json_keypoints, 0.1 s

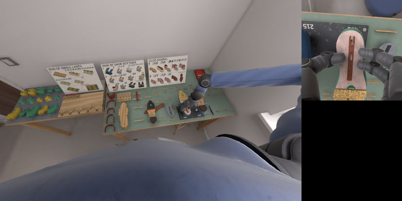R 500 -335 104, 1 0 -100, -14 99 0, 24, tips 0 -24 159, 15 22 160, -15 22 159. Base. Camera 122 -9 943, 49 0 -87, -1 -100 0
{"arm": {"points": [498.3, -334.8, 223.9, 502.8, -356.7, 103.9, 496.6, -312.8, 103.9], "thumb": [0.0, -24.4, 158.7], "index": [15.2, 22.4, 159.7], "middle": [-15.2, 22.3, 159.5]}, "base": [0.0, 0.0, 0.000]}

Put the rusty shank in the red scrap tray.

{"arm": {"points": [498.0, -335.1, 220.6, 502.6, -357.2, 100.6, 496.4, -313.0, 100.6], "thumb": [0.0, -23.8, 158.0], "index": [15.2, 22.7, 159.8], "middle": [-15.2, 22.5, 159.6]}}
